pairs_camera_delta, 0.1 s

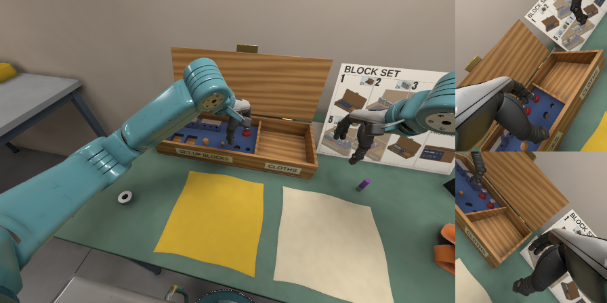R 303 -12 456, 0 67 74, 4 -74 67, 70, tips 15 4 124, 21 89 126, 4 89 125. L 30 -57 522, 1 64 77, -50 67 -55, 67, tips 15 -6 124, 21 -88 125, 4 -88 125. Base. Head 12 48. Camera 493, 0 -67 -74

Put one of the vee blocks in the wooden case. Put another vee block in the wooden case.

R: position x=+0 y=+0 z=+0 grip=-1 thumb thumb_x=+0 thumb_y=+0 thumb_z=+0 index index_x=+0 index_y=-1 index_z=+0 middle middle_x=+0 middle_y=-1 middle_z=+0 | L: position x=+9 y=+33 z=-27 rotation rx=-1.0 ry=+2.3 rz=+2.6 grip=+1 thumb thumb_x=+0 thumb_y=+0 thumb_z=+0 index index_x=+0 index_y=+0 index_z=+0 middle middle_x=+0 middle_y=+0 middle_z=+0 | base forward=+0 left=+0 turn_left=+0.0
